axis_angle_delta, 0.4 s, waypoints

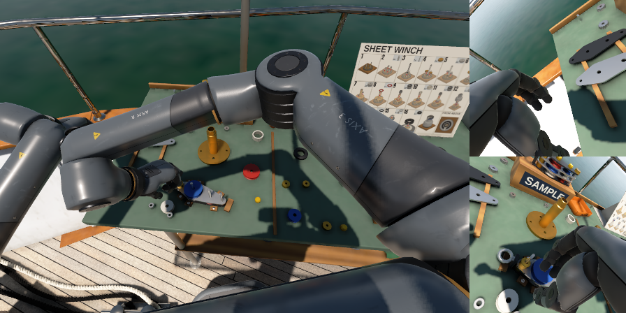R 407 123 113, 1 0 -100, 70 -71 1, 25, tips 17 26 123, 25 68 124, 6 68 125, -13 40 67. L 582 338 119, -1 2 -100, -100 0 1, 68, tips 17 -4 124, 27 -89 125, 6 -89 125, -13 -40 67. Base. Head -10 54. Camera 122 -12 609, 58 -10 -81, -17 -99 0

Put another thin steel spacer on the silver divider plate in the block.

right position: -1.5 0.8 -1.2; rotation: 0.00 0.02 -1.00 16.2; gripper: 2.5; thumb: 0.0 0.0 0.0; index: 0.0 0.0 0.0; middle: 0.0 0.0 0.0; ring: 0.0 0.0 0.0
left position: 0.0 0.0 0.0; gripper: 6.8; thumb: 0.0 0.0 0.0; index: 0.0 0.0 0.0; middle: 0.0 -0.1 0.0; ring: 0.0 0.0 0.0
base: 0.0 0.0 0.0
